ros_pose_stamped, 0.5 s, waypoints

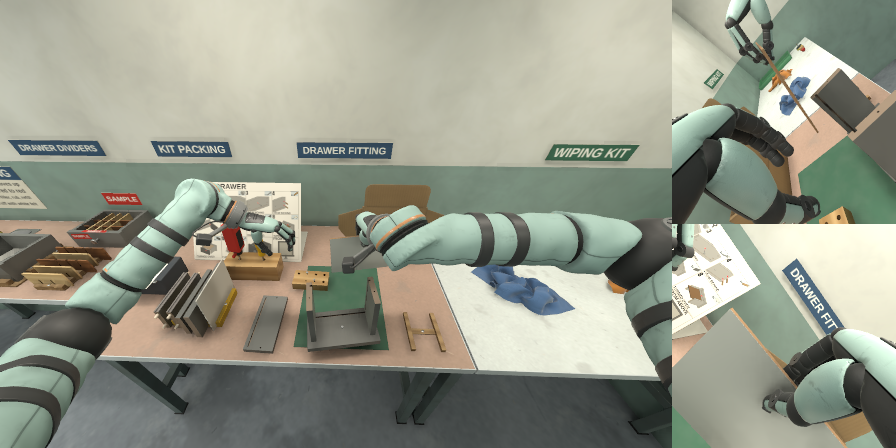R 508 -45 305, 36 0 -93, 91 24 34, 0, tips 13 36 104, 18 45 105, 3 44 106. L 531 158 255, 3 -26 -96, -13 95 -27, 40, tips 13 -13 104, 17 -66 105, 4 -65 105. Base. Camera 126 4 631, 81 3 -59, 3 -100 0
right_pose: {position: {x: 0.5076, y: -0.0447, z: 0.3054}, orientation: {x: 0.605, y: 0.775, z: 0.111, w: 0.142}}
right_gripper: {position: 0.0000}
right_thumb: {thumb_x: 0.0132, thumb_y: 0.0361, thumb_z: 0.1040}
right_index: {index_x: 0.0180, index_y: 0.0450, index_z: 0.1053}
right_middle: {middle_x: 0.0028, middle_y: 0.0440, middle_z: 0.1056}
left_pose: {position: {x: 0.5313, y: 0.1576, z: 0.2550}, orientation: {x: -0.068, y: 0.989, z: -0.134, w: 0.007}}
left_gripper: {position: 0.0398}
left_thumb: {thumb_x: 0.0128, thumb_y: -0.0131, thumb_z: 0.1044}
left_index: {index_x: 0.0173, index_y: -0.0655, index_z: 0.1051}
left_middle: {middle_x: 0.0038, middle_y: -0.0653, middle_z: 0.1054}
base: {forward: 0.0000, left: 0.0000, turn_left: 0.000}

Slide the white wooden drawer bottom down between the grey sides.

right_pose: {position: {x: 0.4601, y: 0.0065, z: 0.3344}, orientation: {x: 0.602, y: 0.778, z: 0.111, w: 0.142}}
right_gripper: {position: 0.0006}
right_thumb: {thumb_x: 0.0200, thumb_y: 0.0758, thumb_z: 0.0742}
right_index: {index_x: 0.0152, index_y: 0.0169, index_z: 0.0867}
right_middle: {middle_x: 0.0048, middle_y: 0.0260, middle_z: 0.0947}
left_pose: {position: {x: 0.5314, y: 0.1580, z: 0.2551}, orientation: {x: -0.068, y: 0.989, z: -0.134, w: 0.007}}
left_gripper: {position: 0.0402}
left_thumb: {thumb_x: 0.0130, thumb_y: -0.0132, thumb_z: 0.1044}
left_index: {index_x: 0.0173, index_y: -0.0656, index_z: 0.1050}
left_middle: {middle_x: 0.0038, middle_y: -0.0655, middle_z: 0.1054}
